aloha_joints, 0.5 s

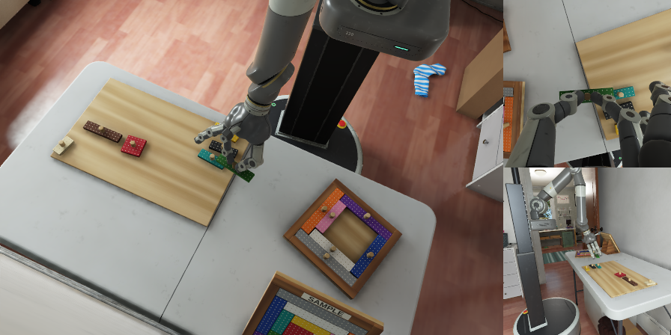R joints 27 45 -6 137 -17 -31 121, 441 -211 114, 38 -10 -92, -47 -88 -10, 9, tips 0 -17 176, 30 111 167, 0 16 178, -30 111 168. Torso joints 869. Camera 880 -147 1015, -43 -2 -90, -26 96 10
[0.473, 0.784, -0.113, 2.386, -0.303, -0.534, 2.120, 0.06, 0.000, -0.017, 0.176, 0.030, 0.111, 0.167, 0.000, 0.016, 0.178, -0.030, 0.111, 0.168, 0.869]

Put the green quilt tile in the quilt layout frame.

[0.026, 0.782, -0.131, 2.446, 0.176, -0.558, 2.138, 0.00, 0.000, -0.014, 0.175, 0.030, 0.111, 0.167, 0.000, 0.010, 0.176, -0.030, 0.111, 0.168, 0.868]
